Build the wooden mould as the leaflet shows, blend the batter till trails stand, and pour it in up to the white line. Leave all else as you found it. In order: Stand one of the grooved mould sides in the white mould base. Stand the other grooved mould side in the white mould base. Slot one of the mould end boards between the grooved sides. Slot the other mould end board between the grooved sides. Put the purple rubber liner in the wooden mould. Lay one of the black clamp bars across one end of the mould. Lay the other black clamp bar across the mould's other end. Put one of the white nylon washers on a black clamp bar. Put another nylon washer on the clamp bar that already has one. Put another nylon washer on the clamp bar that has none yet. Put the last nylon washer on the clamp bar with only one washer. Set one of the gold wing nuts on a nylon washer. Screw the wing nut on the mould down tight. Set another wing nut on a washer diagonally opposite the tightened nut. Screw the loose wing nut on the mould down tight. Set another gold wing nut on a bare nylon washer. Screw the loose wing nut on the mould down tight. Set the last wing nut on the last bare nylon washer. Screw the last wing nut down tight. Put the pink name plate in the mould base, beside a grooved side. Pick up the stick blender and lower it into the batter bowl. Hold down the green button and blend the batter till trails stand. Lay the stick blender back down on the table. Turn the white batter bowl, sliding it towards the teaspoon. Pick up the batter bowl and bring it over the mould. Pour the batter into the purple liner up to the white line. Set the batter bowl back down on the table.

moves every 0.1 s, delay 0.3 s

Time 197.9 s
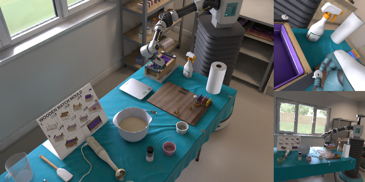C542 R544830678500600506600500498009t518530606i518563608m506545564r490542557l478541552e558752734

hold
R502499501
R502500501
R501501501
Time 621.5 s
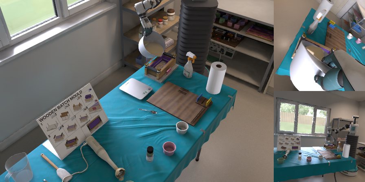C542 R523794754495599510561511422000t515542623i522559625m503554626r487558621l474579609e541760837

R502492500498500500500l501498500
R502493500498500500500
R502493500499500500500m503487492l499498500
R502493500
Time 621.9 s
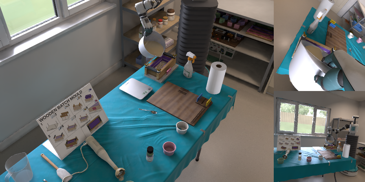C542 R523794754494599511561513422000t515542623i522558625m502553626r487558621l473579609e542760836

R502492499l500498500
R501492500498501500500r501492496l502497500
R502492500499501500500
hold
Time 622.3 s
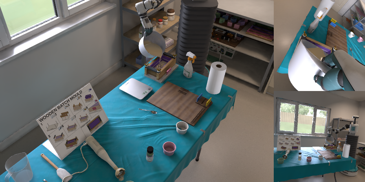C542 R523793754493599513561515422000t516542623i522558625m508553626r488559622l473578609e543760835

Rt502533482i498488496l499499500
R502493500498500500500t502532482r500494497l500499500
R502493500498500500500
R502493500
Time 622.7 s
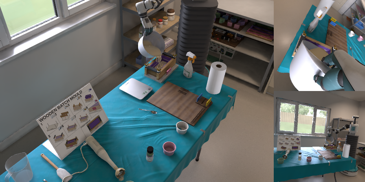C542 R523793754492599514560516421000t516542623i522558625m509553626r488557621l474576609e544760834

R503494500498500499500m496487492l499498500
hold
hold
R502493501498500500500i499489496l502498500
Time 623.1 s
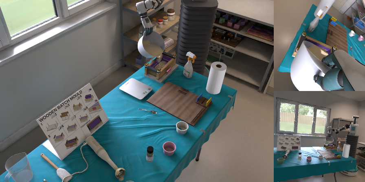C542 R523792754491598515560517422000t516542623i521558625m508552625r488556620l473575609e544761833

R502493500
Rt503532482m497486491r501494497l500498500
hold
R503493501t502532482i500488496m498487492l501499500
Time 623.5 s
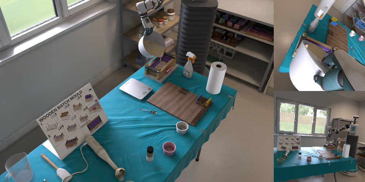C542 R523792753491598515560518422000t516542623i521558625m508552626r487557621l473574609e545761833

R502493500498500500500m502489494r501494497l502498500
R502493500
hold
R503494501499500499500t504532482m502488493r500496498l499499500
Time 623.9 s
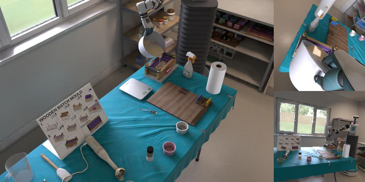C542 R524792753491598516560518422000t515542623i520558624m501553626r488558621l473574609e545761832

Rr500496498l500499500
R502493500498500500500
R502493500
R503494500t503532483m499487492l501498500
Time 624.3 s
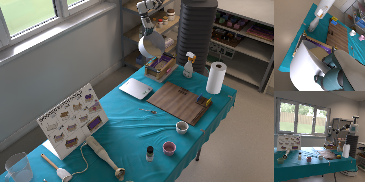C542 R524792753491598517559519422000t516542623i521558624m504553626r488558621l474574609e545761832

R503494501
R503494501499500500500
Rm498486491l501499500
R502493499
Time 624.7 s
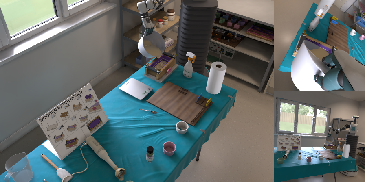C542 R524792753490598517559520422000t516542623i521558625m507553626r488557620l474573609e546761831

hold
R503493500m502490494r500497499
hold
R503493501498499500500
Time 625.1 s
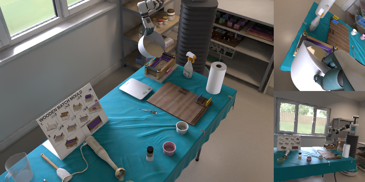C542 R524792753489598518559521422000t516542624i521558625m502553625r488557620l474573609e546761830

hold
R502494500498500500500
hold
hold
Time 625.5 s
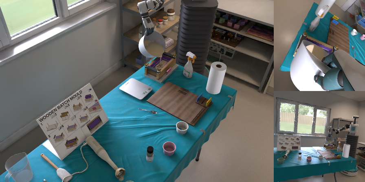C542 R525791753489598518559521422000t515542623i521558625m502553626r487558621l474573609e547761830

R501494501
Rm503488493r501495498l500499500
R502494501499500500500
R503494501
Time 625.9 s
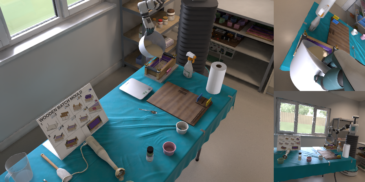C542 R525791753488598519559522422000t515542624i521558625m502554626r487558621l474574609e547761830

R504493500499500500500t503531483m501487493l501499500
R504493500
R504493500498500500500
R504494501499500500500
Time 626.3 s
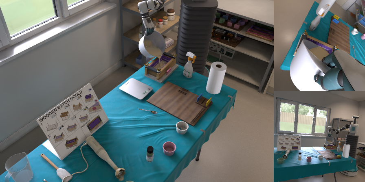C542 R525791753488597520559523423000t516542624i521558625m504554626r488559621l474574609e547761829

R504494502
R504493502499500500500
R503493501499500501500
R503493501499500501500
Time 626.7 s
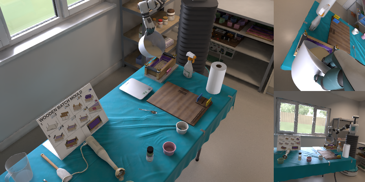C542 R526791753487597520559524423000t516543623i521558625m503553626r488558620l474573609e548762828

R503494501
hold
R503494501499500500500
R503494500
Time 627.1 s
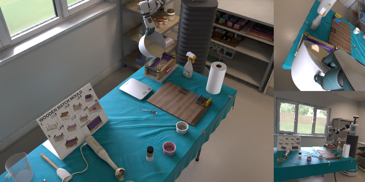C542 R526790753485596522558526423000t516543623i521558625m503553626r488558620l474573609e549762828

hold
R503494500
Rt502530483m502487492r500497499l501499500
R503494501499500500500
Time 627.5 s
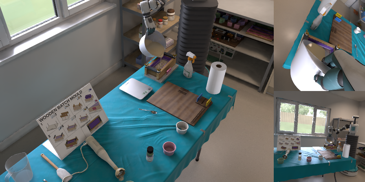C542 R527790753485596523558527423000t516542623i521558625m503553626r488558621l474574609e549762827

hold
R502494500i499489496m500486491l501500500
R502494500
R503494500499499500500
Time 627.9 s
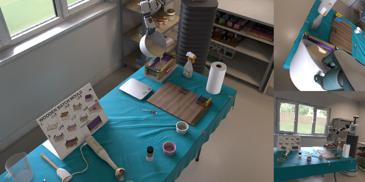C542 R527790753485596524558528424000t516543623i521558625m505554626r488559621l474574609e550762827

hold
R503494500
hold
R502494500499501500500
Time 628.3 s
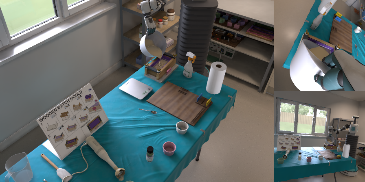C542 R527790753484596524558529424000t516543623i521558625m506554626r488559621l474574609e550762826

Rt503530484i500487496m500485491r500495498l498500500
R503494501499500500500t502529484r500495498l501501500
R503494500
Rt503531483i499489496m504487493l502499500
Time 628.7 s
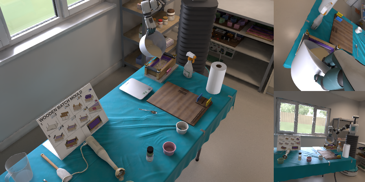C542 R528790752483596525558530424000t516543623i521558625m506554626r488558621l474574609e551762825

R503494500499500500500t504531483i499488495m504487492l499500500
R503494500
R503494500499500501500
R503494500499500501500i500489496l502499500
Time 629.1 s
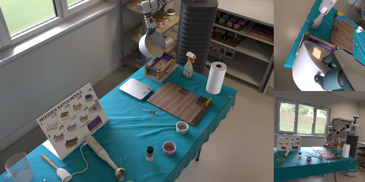C542 R528789752483595525558530424000t515543623i521558625m501553625r487557620l474575609e552762824

hold
R502495500i500487496m504486492l500499500
R502495500499500500500
hold
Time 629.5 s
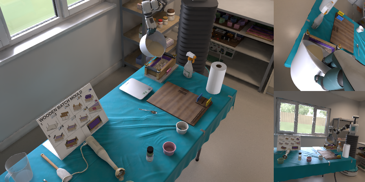C542 R529789752482595526558532425000t514543623i520558624m501554625r487558621l473576609e553762823

R503494501t503530484i500488496l502499500
hold
hold
R502495501499500500500i499487495m504485491l499499500
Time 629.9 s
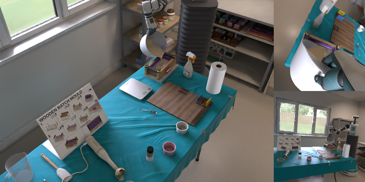C542 R529789752482594527557533425000t515543623i521557625m501554626r487559621l473576609e553762822

hold
Ri499489496m503485491l502499500
hold
hold
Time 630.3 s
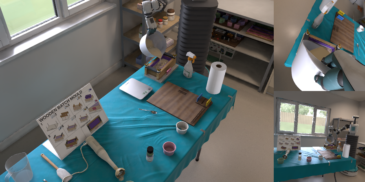C542 R529789752481594527557533425000t515542623i522557625m502553626r487558621l473575609e553762823

R501495500t503530483i499487495l499500500
hold
R501495500t502530484i498489496l502500500
R501495500498501500500
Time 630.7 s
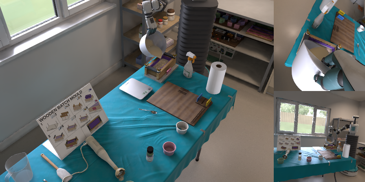C542 R529789752481594527557533425000t516542623i522558625m508553625r488557621l474575609e554762822

R500495500
Rt502530483i499487495m497484490l499501500
R500495500498501499500
R500496501
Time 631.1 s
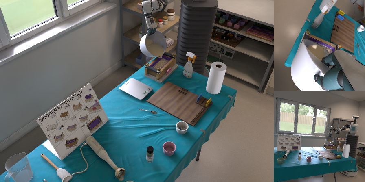C542 R529789751481594527557533425000t517543623i521558625m509553625r488557621l474575609e554762822

R498497502496501498500t503530484i500489496m501486491l502499500
R495499504494501496500
R491501506493501495500t504530484i500487495m501485491l500499500
R490501508491500494500m497484490l499500500
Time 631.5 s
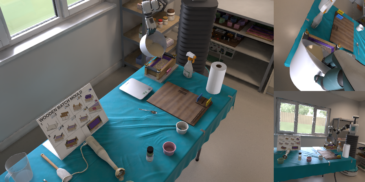C542 R528789751482594527556533424000t515542623i520557625m503553626r487559621l473577609e553762822

R489502508490500493500
R490501507489500493500i499490497m500485491l503499500
R490500507490501492500
R491499507490500492500i499488496m500485491l499499500
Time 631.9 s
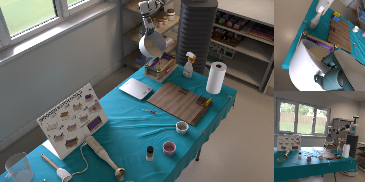C542 R525791753487597521557525422000t516542624i522557624m505553625r487559621l473577609e548761828

R491497507490500492500i499486494m498484490l498501500
R492497507489500493500
R492495506489500493500i499489496m500486491l503499500
R492495505490500493500
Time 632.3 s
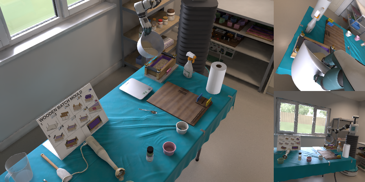C542 R521793755495599511558512419000t516542624i521558625m507553625r488557620l474576610e540759838

R493494505491500493500i499488496m499485491l500499500
R496494504493500495500t502531483m496484489l499501500
R498494503494500497500
Rm499485491l503500499
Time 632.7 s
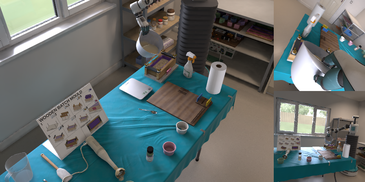C542 R517794756505600499559496419000t517542624i521558625m509552625r488556620l474577610e535755845

hold
Rl499499500
Ri500487495m501487492l499498500
hold
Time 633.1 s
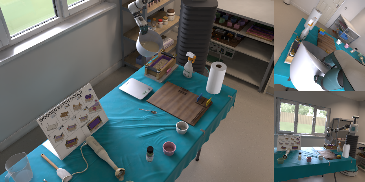C542 R516794757509599493558489419000t516542624i521558625m505553625r487557621l473577609e533753848

R502493501i499488496l503498500
R502491501i499489496m498485490l503498500
R502487501
R502482501i499488496m498484490r501496498l499499500
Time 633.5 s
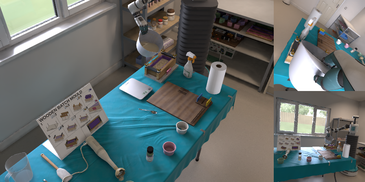C542 R516794757509599494558489419000t516541624i522557624m507553625r487558621l473576609e533753848

R502475501
R503470500497500498500m500486491l502499500
R504466499497501498500
R506464497496502498500i500487495m501487492l499499500
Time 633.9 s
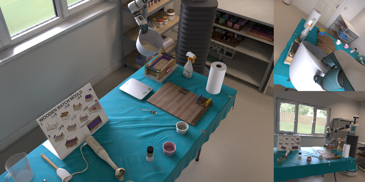C542 R516791757509599493558489419000t516541624i521558624m506553625r488558621l474575609e532752849

R509462495496502498500m504490494r500497499l498500500
R512463493495503497500t505532483m502488493l499500500
R515465491494504496500i499488496m498484490l500498500
R516467488493505496500t503531483i499490497m499485491l503497500
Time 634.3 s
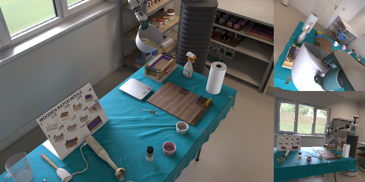C542 R517780756510599492557488419000t515541624i520558625m503552625r488556620l474574609e530748849

R519469486493506496500m501487492
R522472485492506496500t504532483i500487495m501487492l499498500
R524476485492507495500
R525479484491507495500
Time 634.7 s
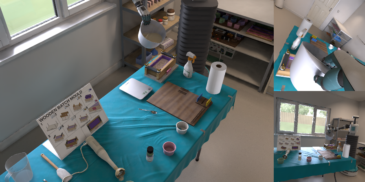C542 R522768752512598488553483417000t516541624i521558625m504552625r488557620l473573609e529746849

R525481484490508495500t503532483i499489497m502489494l503498500
R525484484489507496500
R525487486489507496500
R525490487489507496500t504532483i500485495l498500500
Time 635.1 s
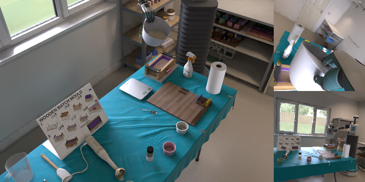C542 R530760746516597480544475414000t516541624i521557624m502552625r488557620l473572609e530747848

R524492488489506496500t503532483r500498499l501500499
R522493490488506496500
R520495492488506496500i499488495l503498500
R519497494487505496500
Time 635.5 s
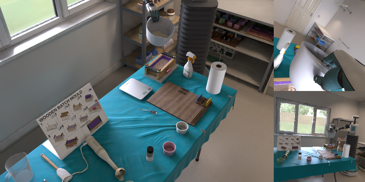C542 R539757739517593468534464413000t516541624i521559625m502552625r488557620l474572609e532750849

R518498495487504497500
R516499496488504497500l501500500
R513499497489504497500
R511500499489503497500
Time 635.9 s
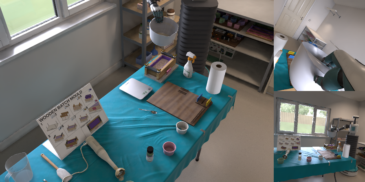C542 R546756736518589458526454415000t515541624i521558624m502552625r487557620l474572609e534756851

R510500500489502498500
R509500501490502498500
R508500501490502498500
R507500501491502499500
